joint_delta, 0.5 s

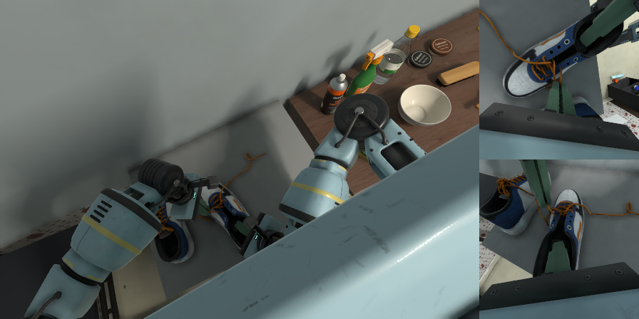R joints 104 20 -108 136 -155 88 100, 378 -2 92, 63 28 -72, 40 -92 -1, 0. L joints 118 16 -107 83 -66 81 -68, 473 54 105, -30 -4 -95, -74 63 21, 3. Torso joints 441. Base. Camera 307 -37 744, 33 -11 -94, -59 -80 -11

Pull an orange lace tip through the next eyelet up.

R500500500500500499500501 L461514522473547486421503 B500500500
